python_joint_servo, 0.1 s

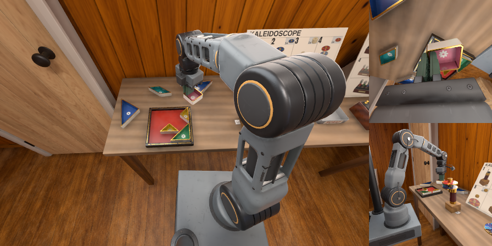R joints -22 12 101 0 67 -109, 456 160 127, 0 -1 -100, -75 -66 0, 4. Torso joints 353. Base. Head 1 57. Camera 10 168 568, 54 1 -84, 2 -100 0
arm.servo_j([-0.387, 0.218, 1.759, -0.007, 1.163, -1.908])
arm.gripper.move(0.004)
torso.move(0.353)
base.move(0.000, 0.000, 0.000)
head.move(0.020, 0.997)

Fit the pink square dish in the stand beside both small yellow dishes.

arm.servo_j([-0.497, 0.170, 1.890, -0.006, 1.085, -1.849])
arm.gripper.move(0.000)
